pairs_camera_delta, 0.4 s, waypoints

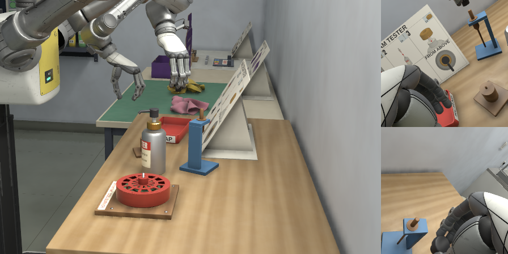R -37 -134 1550, -2 96 29, 41 27 -87, 21, tips 16 32 134, 25 70 135, 7 69 135, -11 64 131. L -215 -106 1745, -3 96 29, -100 -4 3, 33, tips 15 -26 134, 25 -75 135, 6 -75 135, -11 -76 132. Base. Camera 577, 3 -96 -29

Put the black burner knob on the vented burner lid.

R: position x=-38 y=+38 z=-135 rotation rx=+0.0 ry=-11.8 rz=-3.3 grip=-15 thumb thumb_x=+1 thumb_y=+16 thumb_z=-4 index index_x=-1 index_y=-10 index_z=-3 middle middle_x=+0 middle_y=-7 middle_z=-3 ring ring_x=+0 ring_y=+0 ring_z=+0 | L: position x=+0 y=+0 z=-1 rotation rx=+0.1 ry=+0.0 rz=+0.0 grip=-1 thumb thumb_x=+0 thumb_y=+0 thumb_z=+0 index index_x=+0 index_y=+0 index_z=+0 middle middle_x=+0 middle_y=+0 middle_z=+0 ring ring_x=+0 ring_y=+1 ring_z=+0 | base forward=+0 left=+0 turn_left=+0.0
